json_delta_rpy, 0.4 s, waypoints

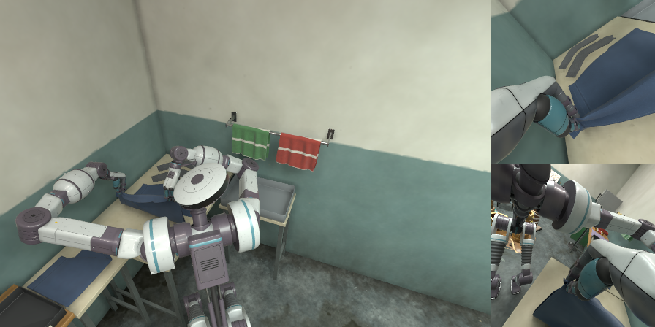R 430 103 1046, -9 7 -99, -78 61 11, 0, tips 21 44 154, 31 62 155, 7 61 154. L 712 414 942, -8 7 -99, -83 55 11, 0, tips 21 -43 154, 30 -63 155, 8 -62 154. Base. Camera -724 63 2093, 77 -25 -59, -30 -95 1

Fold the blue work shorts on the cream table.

{"right": {"position": {"x": 29.7, "y": -21.2, "z": 8.3}, "rotation": {"roll": 1.4, "pitch": 2.0, "yaw": 0.1}, "thumb": {"thumb_x": 4.7, "thumb_y": 37.8, "thumb_z": -16.5}, "index": {"index_x": -3.1, "index_y": -24.4, "index_z": -12.0}, "middle": {"middle_x": 0.0, "middle_y": -10.9, "middle_z": -6.2}}, "left": {"position": {"x": 14.3, "y": -9.2, "z": 5.9}, "rotation": {"roll": 1.2, "pitch": 1.8, "yaw": 0.0}, "thumb": {"thumb_x": 5.2, "thumb_y": -40.2, "thumb_z": -18.1}, "index": {"index_x": -1.1, "index_y": 25.6, "index_z": -12.0}, "middle": {"middle_x": -0.6, "middle_y": 10.1, "middle_z": -5.6}}, "base": {"forward": 0.0, "left": 0.1, "turn_left": 0.0}}
